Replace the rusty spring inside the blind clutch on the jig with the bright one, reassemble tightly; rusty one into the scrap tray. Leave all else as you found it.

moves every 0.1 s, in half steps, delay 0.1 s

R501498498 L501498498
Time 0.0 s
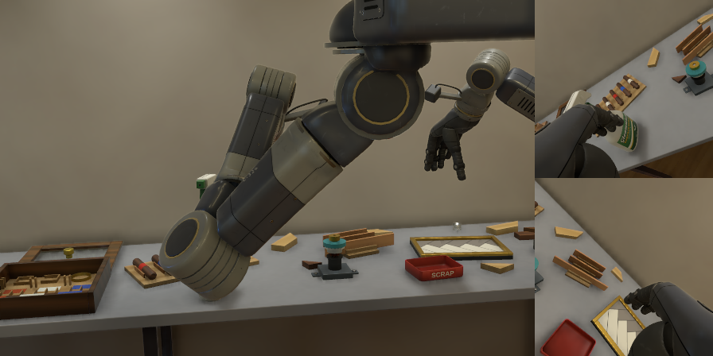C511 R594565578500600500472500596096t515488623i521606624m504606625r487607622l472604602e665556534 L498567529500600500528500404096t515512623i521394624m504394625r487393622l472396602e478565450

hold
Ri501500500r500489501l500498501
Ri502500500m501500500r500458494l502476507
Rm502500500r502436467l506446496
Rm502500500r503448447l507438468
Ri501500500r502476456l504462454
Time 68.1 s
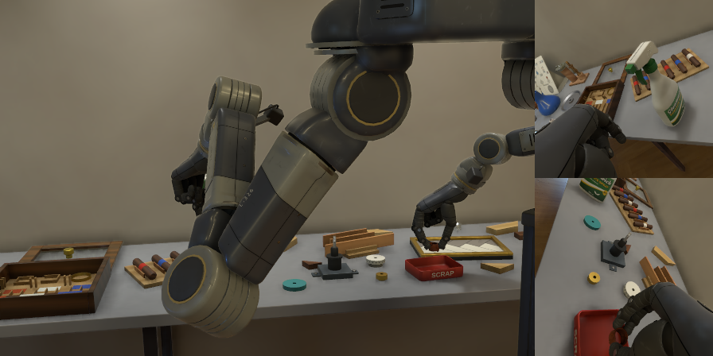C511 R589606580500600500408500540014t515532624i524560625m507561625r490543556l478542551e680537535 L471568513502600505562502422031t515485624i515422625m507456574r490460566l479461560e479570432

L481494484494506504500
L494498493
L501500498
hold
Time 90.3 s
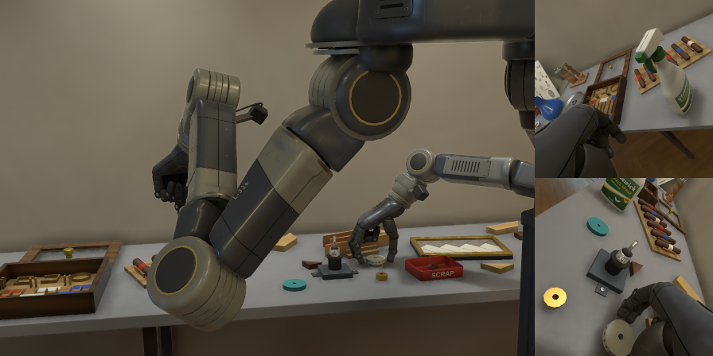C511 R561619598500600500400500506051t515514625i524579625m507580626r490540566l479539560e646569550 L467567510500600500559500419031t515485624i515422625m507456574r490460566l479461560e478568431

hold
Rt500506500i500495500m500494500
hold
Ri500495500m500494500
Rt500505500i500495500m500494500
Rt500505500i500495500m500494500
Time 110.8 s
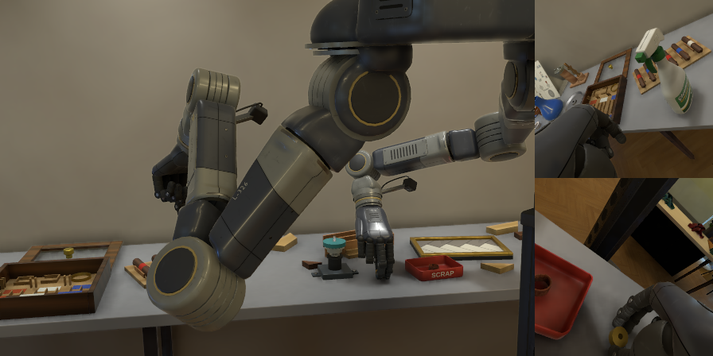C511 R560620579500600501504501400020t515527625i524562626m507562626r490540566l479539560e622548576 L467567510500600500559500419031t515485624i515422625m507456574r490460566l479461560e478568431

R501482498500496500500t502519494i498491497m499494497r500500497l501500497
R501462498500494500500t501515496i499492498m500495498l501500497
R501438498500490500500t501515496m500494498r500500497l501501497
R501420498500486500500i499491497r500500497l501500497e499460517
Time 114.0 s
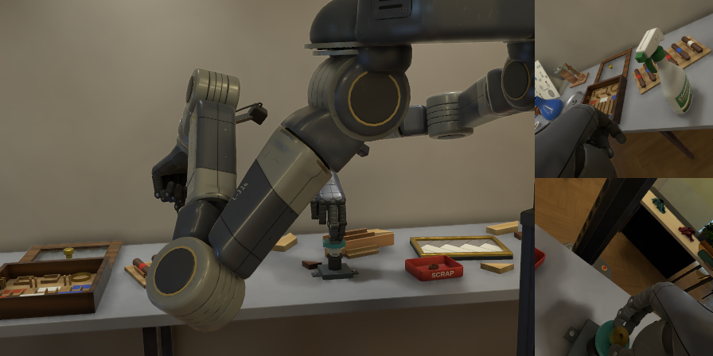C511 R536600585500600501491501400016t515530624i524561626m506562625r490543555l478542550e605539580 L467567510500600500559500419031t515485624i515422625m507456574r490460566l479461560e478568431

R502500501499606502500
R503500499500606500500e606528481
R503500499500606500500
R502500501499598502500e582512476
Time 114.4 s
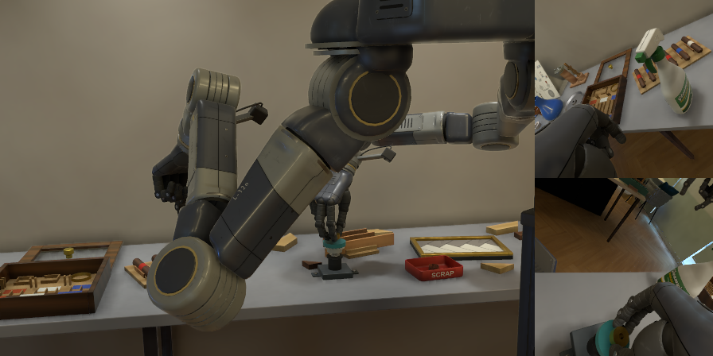C511 R536600585500600501422501438016t514530624i524561626m506562625r490543555l478542550e628545577 L467567510500600500559500419031t515485624i515422625m507456574r490460566l479461560e478568431

R503502499499592502500e560518475
R503502499500588500500e540550461
R501502498500588500500t503516495m500493497e516580446
R503502499500590500500e499576449
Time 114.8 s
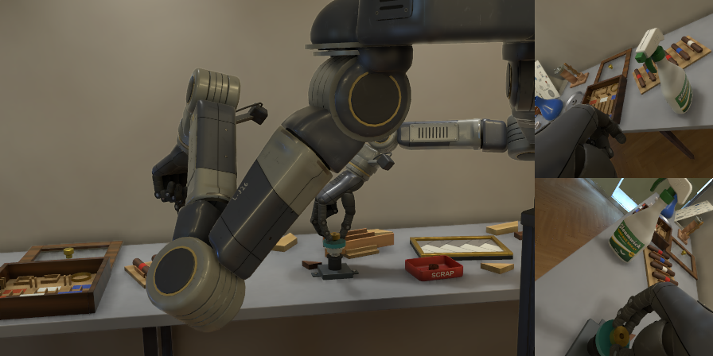C511 R536600585500600500400500494016t514530624i524561626m506562625r490543555l478542550e637550572 L467567510500600500559500419031t515485624i515422625m507456574r490460566l479461560e477569431

R503500499500594500500
R503500499499596497500
R503500499499602497500
R503502499501606498500
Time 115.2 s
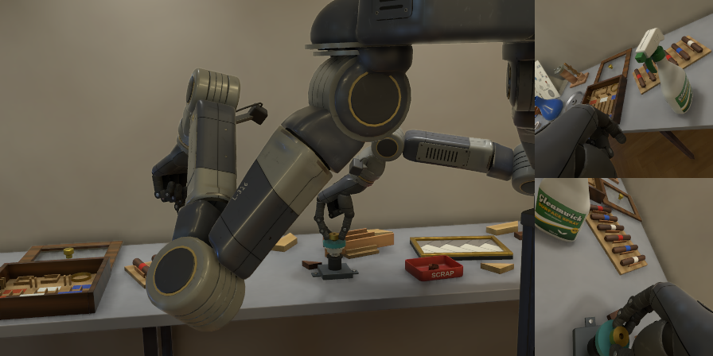C511 R536600585499600500425500567016t514530624i524561626m506562625r490543555l478542550e631567561 L467567510500600500559500419031t515485624i515422625m507456574r490460566l479461560e477568431

R503500499501606498500e407526492
R503500499501608498500
R503502499501608498500e393502503
R503500499500600500500
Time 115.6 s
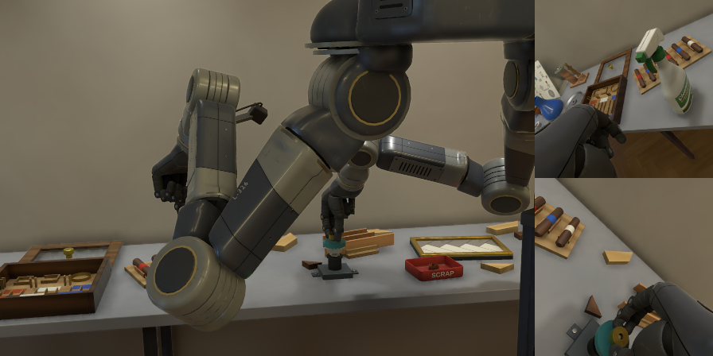C511 R536600585499600500487500599017t515530624i524561626m506562625r490543555l478542550e616572559 L467567510500600500559500419031t515485624i515422625m507456574r490460566l479461560e478568431

R501500498500562500500
hold
hold
hold
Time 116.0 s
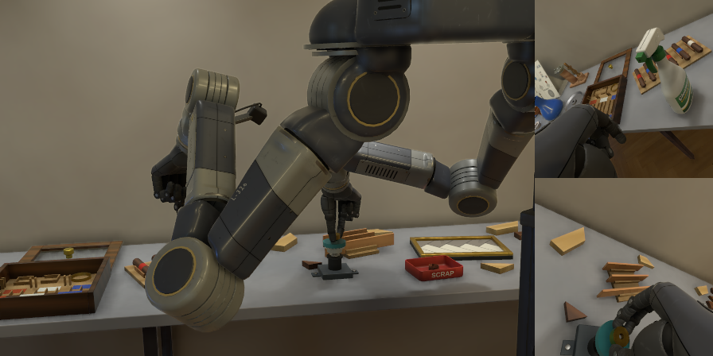C511 R536600585499600501534500594017t514530624i524561626m506562625r490543555l478542550e602571559 L467567510500600500559500419031t515485624i515422625m507456574r490460566l479461560e478568431

R503500499498500499500
hold
Rt501508498i499495498m500497499
R503498499500496500500t499500500i500499500m500499500
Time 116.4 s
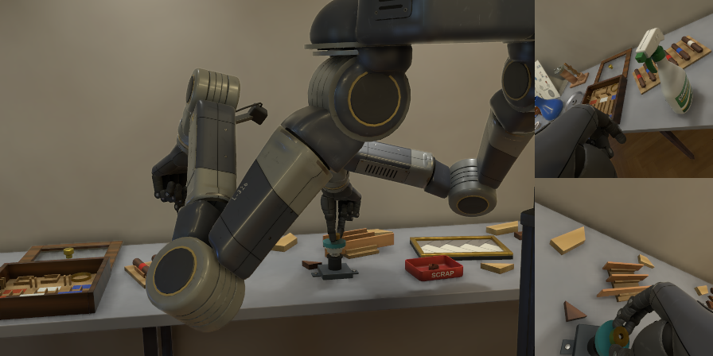C511 R536600585500600500534500594017t515530624i524561626m506562625r490543555l478542550e602571559 L467567510500600500559500419031t515485624i515422625m507456574r490460566l479461560e478568431

R503498499500486500500t500498500i500502500m500502500
R503498499500470500500t500497500i500503500m500503500
R501498498500446500500t500497500i500504500m500504500e552500507
R501498498500420500500t500497500m500504500
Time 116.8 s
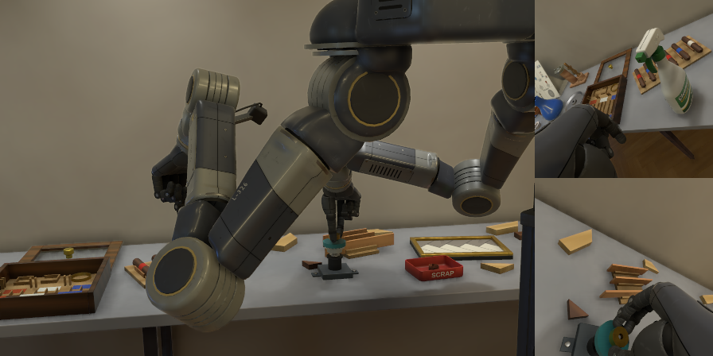C511 R536600585500600500517500599022t514527624i524564626m506564625r490543555l478542550e609571559 L467567510500600500559500419031t515485624i515422625m507456574r490460566l479461560e478568431

R503500499500404500500t500499500i500504500r500500501l500500501e594496502
R503500499500400500500r500499504l500498504
R503498499499400502500r500497505l501497504e588476506
R501498498499398502500r500498506l500499503
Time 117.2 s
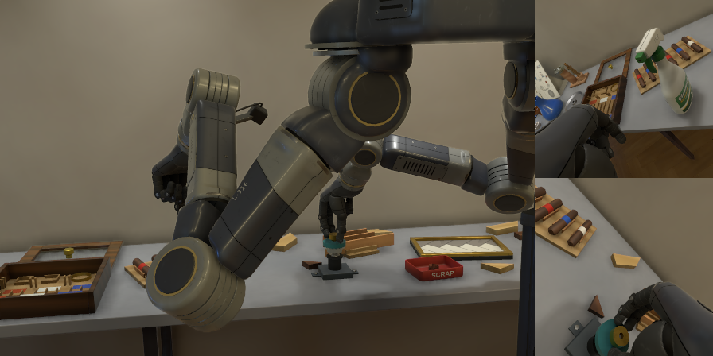C511 R536600585501600500457500590027t514525624i524568626m506568625r490542557l478542552e623570560 L467567510500600500559500419031t515485624i515422625m507456574r490460566l479461560e478568431

R502498501501400503500t501500500i500500499r500499503l500500502
R502498501499406502500r500500502l500500502
R502498501499408502500r500500502
R500498500499408502500l500500502
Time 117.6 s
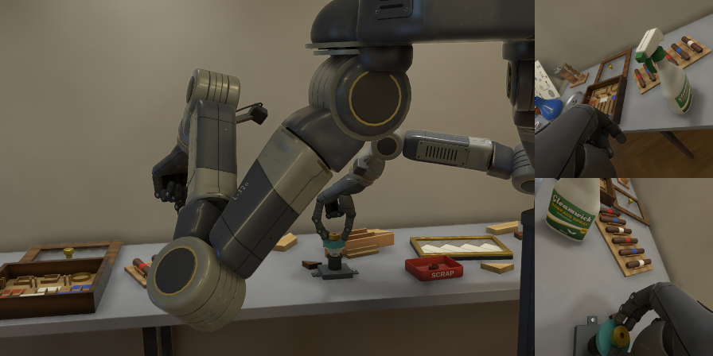C511 R536600585501600500407500537027t515525624i524568625m506568625r490540562l478540555e637561564 L467567510500600500559500419031t515485624i515422625m507456574r490460566l479461560e478568431

R499496502499408502500r500500502
R500496500500404500500r500500502l500500502
R500498500500400500500r500500502
R501498498499400502500e421466536
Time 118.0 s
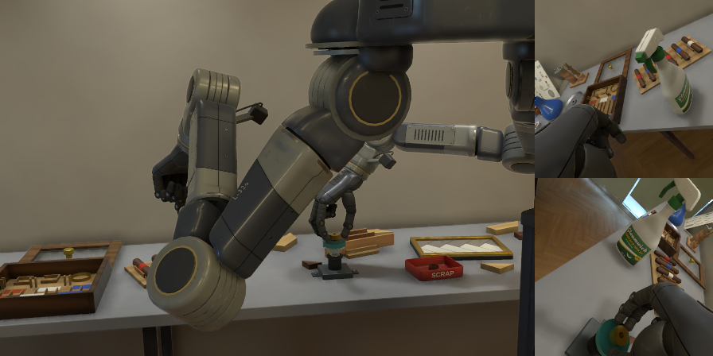C511 R536600585501600500409501459028t515525624i524568625m506568625r490540565l478540558e628552573 L467567510500600500559500419031t515485624i515422625m507456574r490460566l479461560e478568431

R499498497499400502500l501500501
R501498498502398501500
R501498498502398501500e395458517
R501498498500400500500l500499501
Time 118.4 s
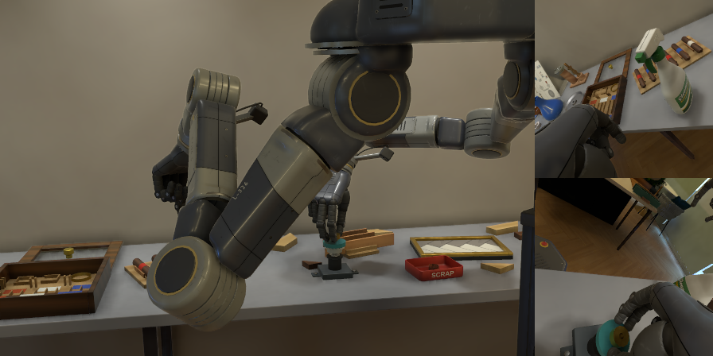C511 R536600585500600500463500407028t515525624i524568625m506568625r490540566l479540559e608543579 L467567510500600500559500419031t515485624i515422625m507456574r490460566l479461560e478568431

R501498498500400500500
R501500498502400501500e401464489
R503498499503408499500
R503498499501446498500
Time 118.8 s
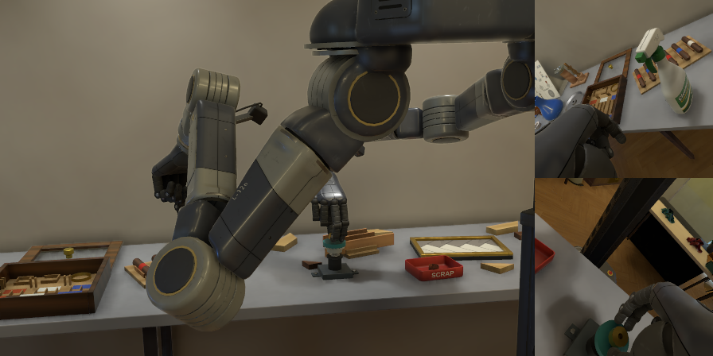C511 R536600585499600500528500404028t515525624i524568625m506568625r490540566l479539560e592537578 L467567510500600500559500419031t515485624i515422625m507456574r490460566l479461560e478568431

R503500499500482500500
hold
hold
hold
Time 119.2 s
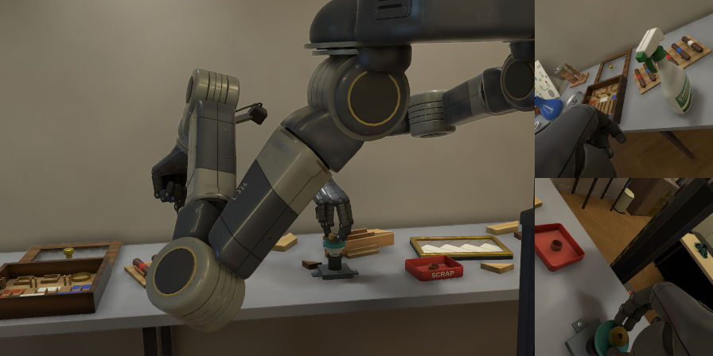C511 R536600585499600500551500414028t515525624i524568625m506568625r490540566l478539560e586535577 L467567510500600500559500419031t515485624i515422625m507456574r490460566l479461560e478568431

hold
R504498497500502500500t500505500i500496500m500495500
hold
Ri500496500m500495500
R501500498500502500500t500499500i500496500m500495500
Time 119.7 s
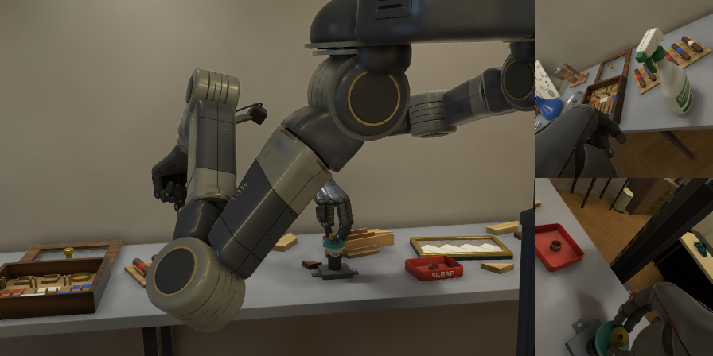C511 R536600585500600500550500413022t515528624i524566625m506564625r490540566l478539560e587535577 L467567510500600500559500419031t515485624i515422625m507456574r490460566l479461560e478568431

R501500498500506500500i500496500m501500500
R503500499500512500500i500496500
R503498499500528500500t500506499i499500500m500498499
R503500499500548500500t501511498i499497499m499494498r500500498l501501498
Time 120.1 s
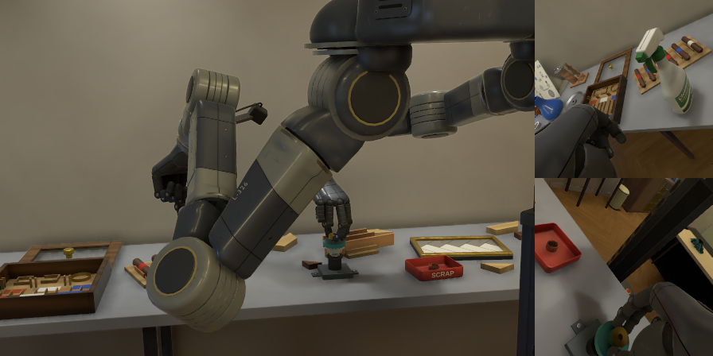C511 R536600585500600500543500410021t515526624i524562626m507564626r490540566l478539560e589537577 L467567510500600500559500419031t515485624i515422625m507456574r490460566l479461560e478568431

R503500499500572500500r500500497e558518512
R503500499500590500500t501510497i499496498l501500497
R503500499499598502500t502511497i499495498m500494498r500500497l501500497
R503500499499598502500t502512496i499494498r500500497e602538494
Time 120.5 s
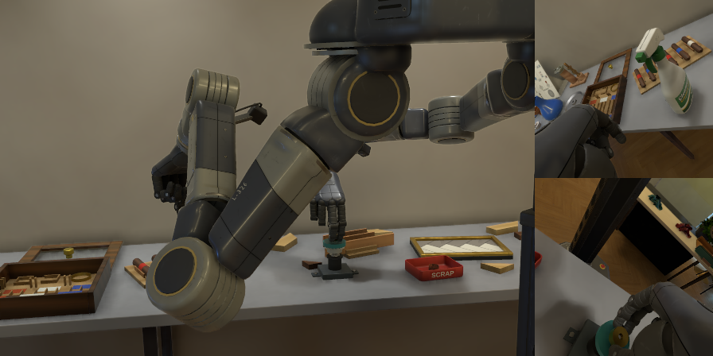C511 R536600585500600500487500401018t514529624i524562625m506562625r490540563l479539557e606543579 L467568510500600500559500419031t515485624i515422625m507456574r490460566l479461560e478568431

R503498499500598500500t502514496m500493497r500500497l500500498
R503500499500600500500i499493498m499492497r500500497l500500498e596534479
R501500498500600500500l500500498
R502498496500598500500r500501497l500501498
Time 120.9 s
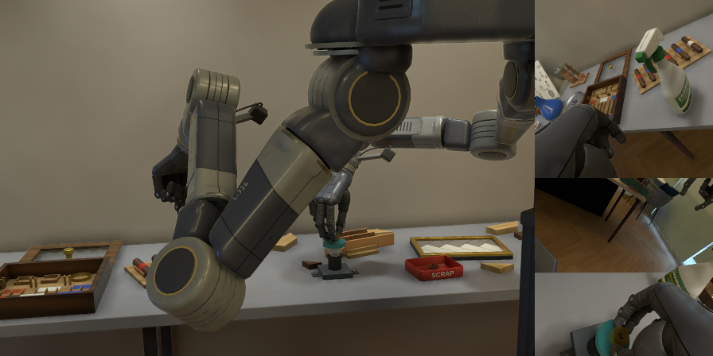C511 R536600585500600500423500436017t514530624i524562625m506562625r491540560l479539554e627550575 L467567510500600500559500419031t515485624i515422625m507456574r490460566l479461560e478568431

R503500499500596500500t502511497i499495498m500494497l500501498e564520470
R503500499500592500500t502514496i499494498m500493497
R501500498500588500500r499501499l500501499
R501500498500588500500m500492497r499501499l500501499
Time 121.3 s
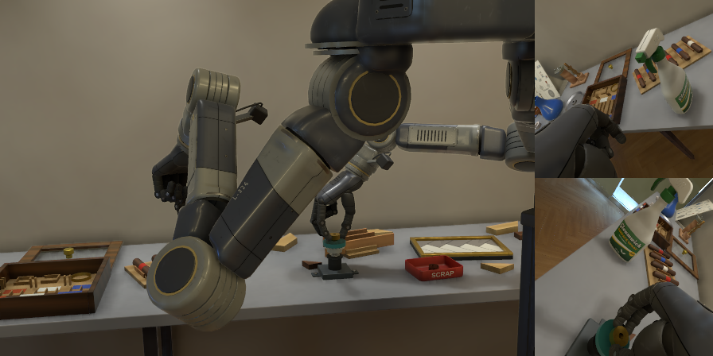C511 R536600585500600500400500502017t514530624i524562625m506562625r491541557l479540552e638554569 L467567510500600500559500419031t515485624i515422625m507456574r490460566l479461560e478568431

R501500498500590500500
R501500498500594500500
R501498498500598500500r500502499
R501498498501600498500
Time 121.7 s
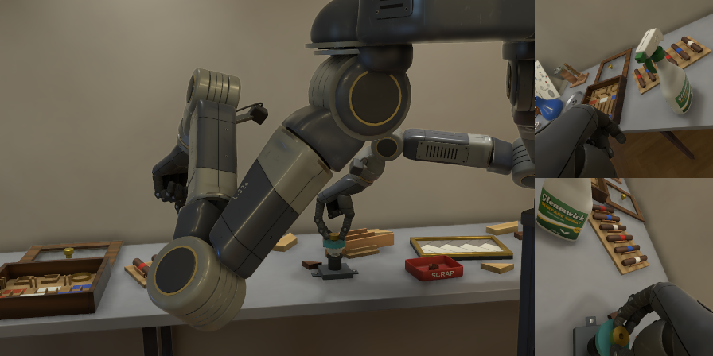C511 R536600585500600500418500558017t514530624i524562625m506562625r490542557l478541551e635562564 L467567510500600500559500419031t515485624i515422625m507456574r490460566l479461560e478568431

R501500498501602498500e412530494
R503500499501602498500
R503500499501600498500
R503500499499600497500e397500498
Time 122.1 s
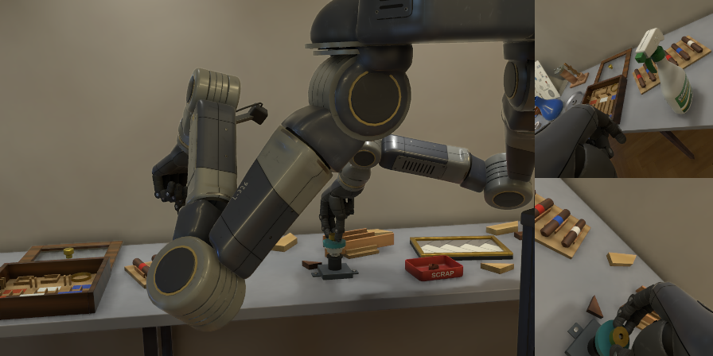C511 R536600585499600500490500599017t514530624i524562625m506562625r490543556l478541551e613570561 L467567510500600500559500419031t515485624i515422625m507456574r490460566l479461560e478568431

R503498499499578497500
R501498498501538498500
hold
Rt504514496i498494498
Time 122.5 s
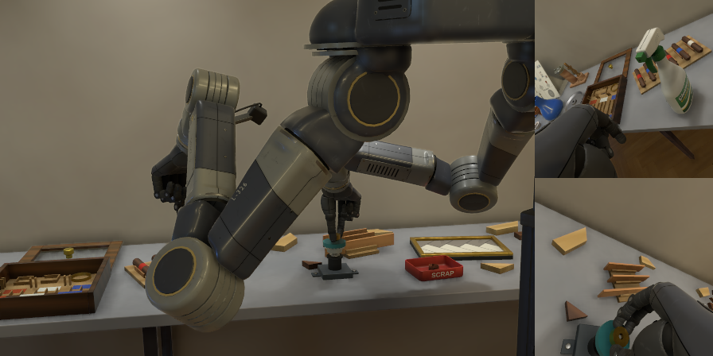C511 R536600585499600501533500594017t514530624i524562625m506562625r490543556l478541551e603570560 L467568510500600500559500419031t515485624i515422625m507456574r490460566l479461560e478568431

Rt504512497i498495499m500493497
Rt502506499i499497500m500497499
R503500499498498499500t499500500i501500500m500500501
R503500499498486499500t499499500i501501500m500502500
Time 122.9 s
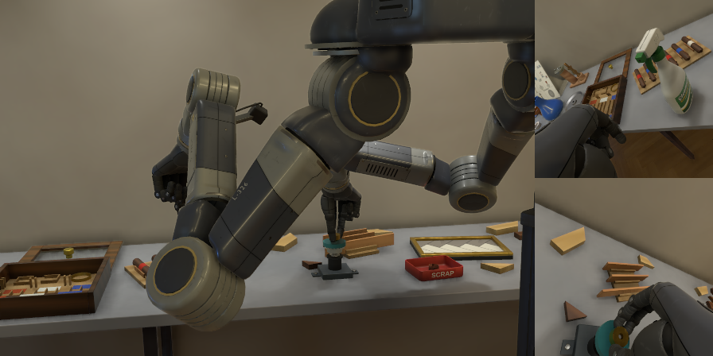C511 R536600585499600501534500594017t515529624i523562625m506562625r490543556l478541551e603570560 L467567510500600500559500419031t515485624i515422625m507456574r490460566l479461560e478568431

R501500498500470500500t499498500i501503500m500503500
R501500498500446500500t499497499m500503499e552500507
R503500499500420500500
R503498499500404500500t500499500m500502500e595492505
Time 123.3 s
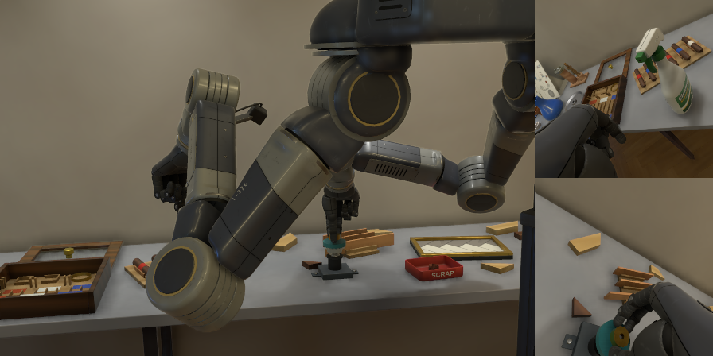C511 R536600585500600500511500599023t514527624i525565625m506565625r490543556l478541551e609570561 L467568510500600500559500419031t515485624i515422625m507456574r490460566l479461560e478568431

R503498499500400500500i499502499m500503500r500500503l500499504
R503498499500400500500t501500501i499502500r500498506l500499503e590472506
R501500498499398502500r500498504l500498506
R503500499499402502500r500498505
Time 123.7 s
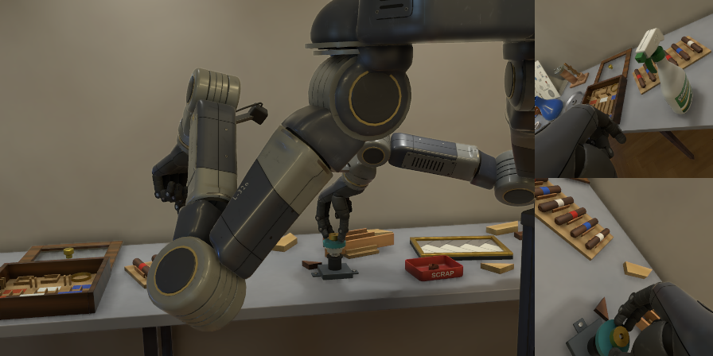C511 R536600585501600500441500580026t514526624i524567625m506568625r490543559l478541554e629566562 L467567510500600500559500419031t515485624i515422625m507456574r490460566l479461560e478568431

R503498499500408500500i500501500r500499505l501499504
R502498501500412500500
R502498501499414502500l501500502
R500498500497412501500r500500501
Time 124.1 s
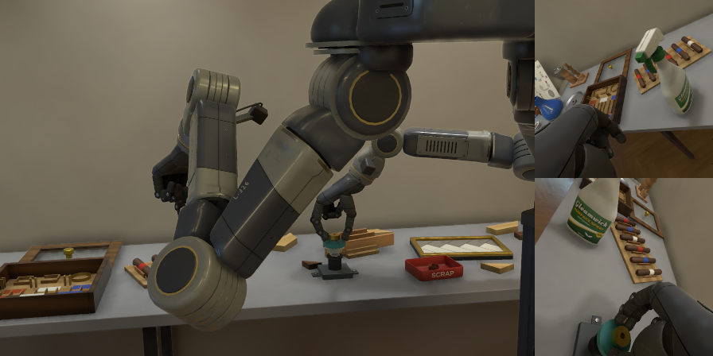C511 R536601585501600501401501514028t514525624i524568625m506568625r490540565l479539559e638553569 L467567510500600500559500419031t515485624i515422625m507456574r490460566l479461560e478568431

R499496502499406502500
R500496500499402502500
R499498497500400500500
R499498497500398500500e408466532
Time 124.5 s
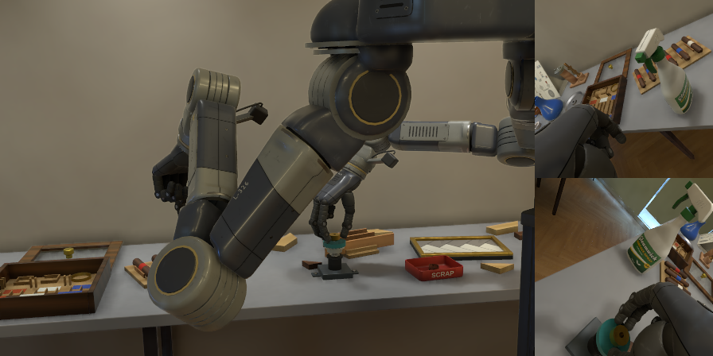C511 R536600586500600500416500446028t514525625i524568625m506568625r490540566l479539560e625549575 L467567510500600500559500419031t515485624i515422625m507456574r490460566l479461560e478568431

R501498498500398500500
R501498498500398500500
R501498498500400500500e393460507
R501498498502400501500
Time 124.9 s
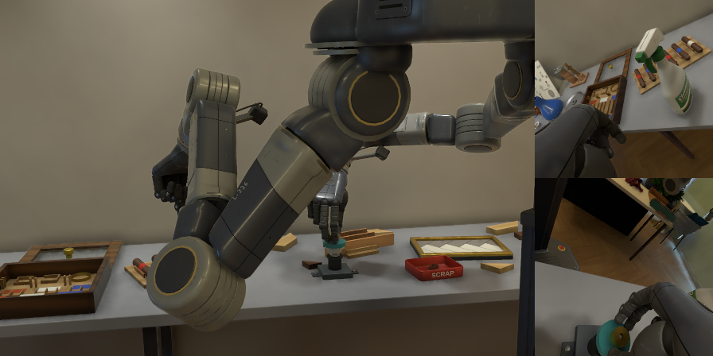C511 R536600585500600500477500403028t514525624i524568625m506568625r490540566l479539560e603541579 L467567510500600500559500419031t515485624i515422625m507456574r490460566l479461560e478569431

R503498499502400501500
R503500499500404500500e414470482
R503500499501438498500
R503498499501476498500
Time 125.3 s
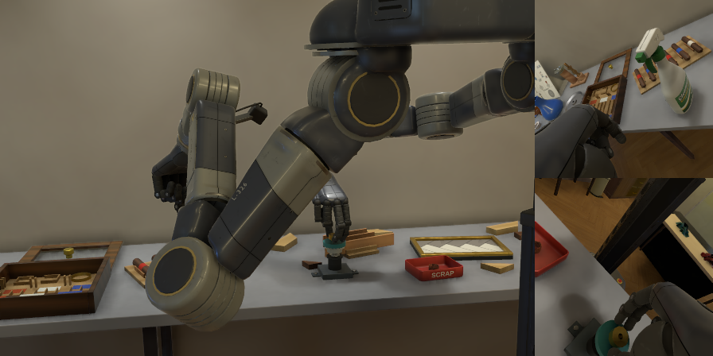C511 R536600585500600500546500411028t514525624i524568625m506568625r490540566l479539560e587535577 L467567510500600500559500419031t515485624i515422625m507456574r490460566l479461560e478568431

R503500499500496500500
hold
hold
hold
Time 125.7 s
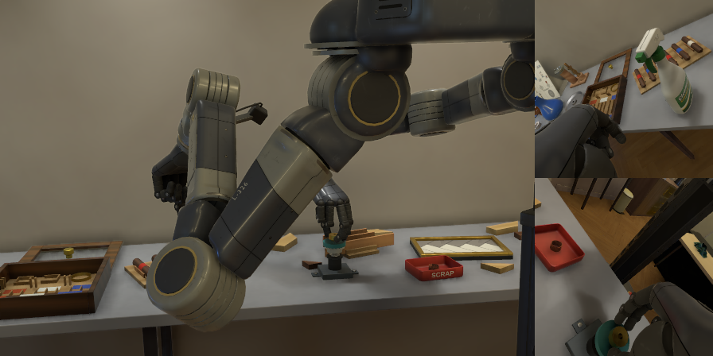C511 R536600585500600500550500414028t514525625i524568625m506568625r490540566l479539560e586535577 L467567510500600500559500419031t515485624i515422625m507456574r490460566l479461560e478568431

Rt501506500i500496500m500496500
hold
R504500500502502501500i500496500m500496500
Rt500500499i500495500m500495500
R504498497500506500500
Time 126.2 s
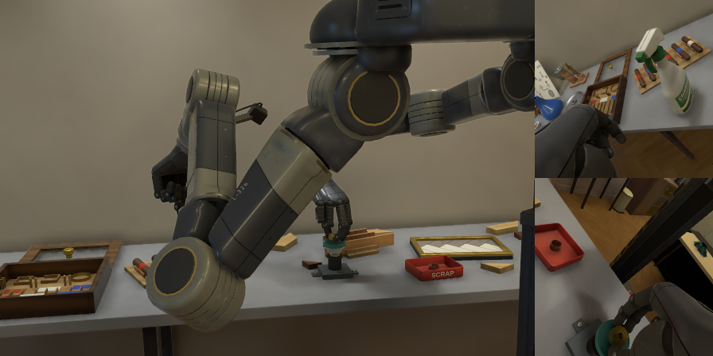C511 R536600585500600500550500413021t515529625i524565625m506565625r490540566l479539560e586535577 L467567510500600500559500419031t515485624i515422625m507456574r490460566l479461560e478568431

R504498497500512500500t501502500i499500500m501500500
R503498499499528502500t501510498i499499499m500499499r500500499l500500499
R502500501499548502500t502516496i499496498m500497498r500500497l500500497
R503500499500572500500t503519495i499493498m499494497l501500497e557518511
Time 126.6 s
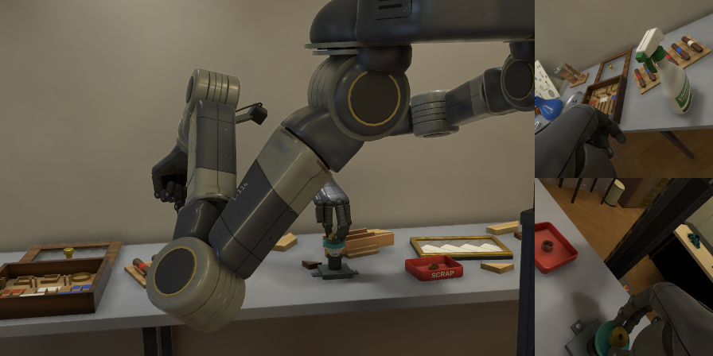C511 R536600585500600500540501408020t514528625i523563625m507563625r490540566l479539560e589536577 L467567510500600500559500419031t515485624i515422625m507456574r490460566l479461560e478568431

R504500497500590500500t503516495m499493497r500500497
R504498497500598500500r500500497l501501497
R504498497499600502500t504515496i499492498m500494498e603536497
R504500497499600502500r500500497
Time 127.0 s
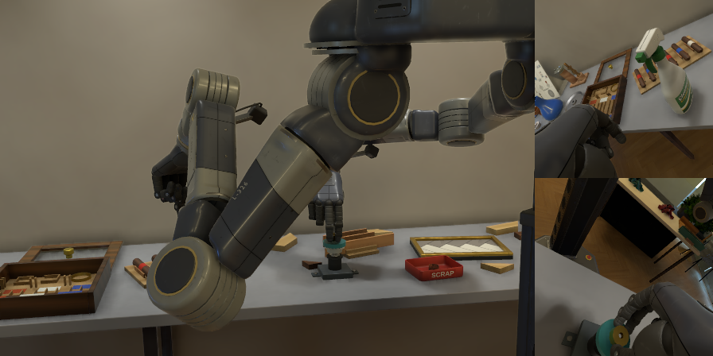C511 R536600586500600501478501402017t513531624i523563625m506562624r490540562l479539556e606542579 L467567510500600500559500419031t515485624i515422625m507456574r490460566l479461560e478568431

R502500496499600502500r500500497l500500498e598532479
R502498496500598500500
R502500496500598500500r500501497l500500498
R502500496499596502500
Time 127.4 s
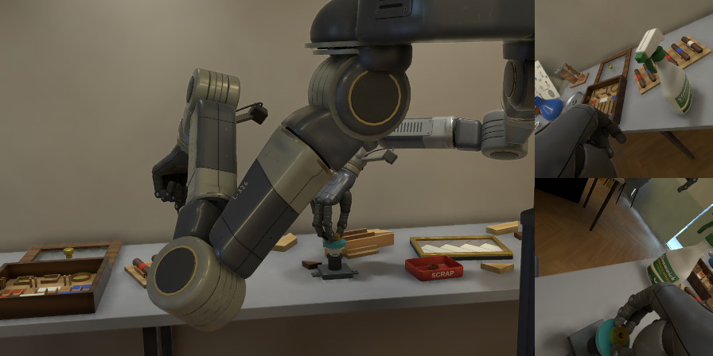C511 R536600586501600500413501452017t513531624i524563625m506562625r490540558l479540553e631550574 L467567510500600500559500419031t515485624i515422625m507456574r490460566l479461560e478568431

R502500496501592503500e547536465
R500500496502588501500r499501499l500501499
R500500496500588500500e508540468
R500500496500590500500
